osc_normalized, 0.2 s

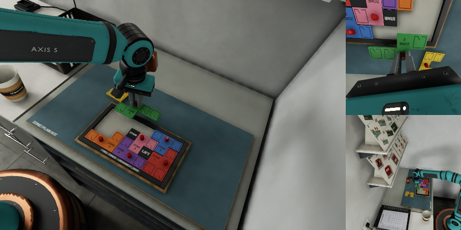R 645 -134 83, 0 0 -100, -50 86 0, 13. Camera 375 -462 614, 49 32 -81, 66 -74 11

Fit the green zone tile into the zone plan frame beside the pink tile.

[-0.118, -0.036, -0.055, 0.000, 0.000, 0.000, 0.99]
